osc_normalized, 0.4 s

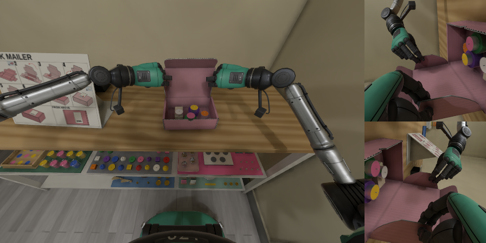R 584 -129 177, 84 21 -50, -15 98 16, 0, tips 17 45 121, 23 57 124, 6 57 124, -10 42 56, -22 41 51. L 587 76 180, 83 -27 -49, 21 96 -16, 0, tips 17 -42 121, 22 -55 123, 6 -56 123, -10 -43 56, -22 -42 51. Base. Head 0 41. Camera 139 0 440, 66 0 -75, 0 -100 0

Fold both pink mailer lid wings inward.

[0.000, 0.000, 0.000, 0.000, 0.000, 0.000, 1.00, 0.000, 0.000, 0.000, 0.000, 0.000, 0.000, 0.000, 0.000, 0.000, 0.002, 0.009, -0.003, 0.000, 0.000, 0.000, 0.000, 0.000, 0.000, 0.000, 0.000, 0.000, 1.00, 0.000, -0.017, 0.001, -0.001, 0.010, 0.004, 0.001, 0.008, 0.000, 0.000, 0.000, 0.000, 0.000, 0.000, 0.000, 0.000, 0.000, 0.000, 0.000, 0.000]
